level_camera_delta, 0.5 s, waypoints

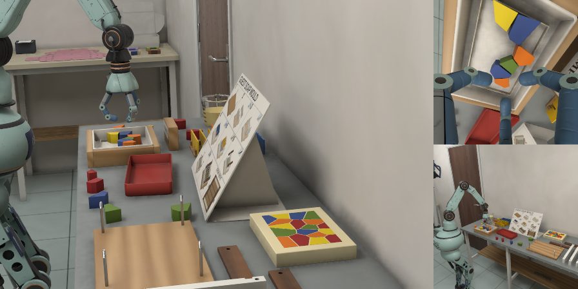R -292 484 2098, 2 100 0, 100 -2 3, 42, tips 0 -29 132, 25 14 133, -25 14 133. Base. Camera 586, -1 26 97, 100 3 0

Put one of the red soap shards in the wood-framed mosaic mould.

R552500605501566501501t500500500i500500500m500500500 B500500500
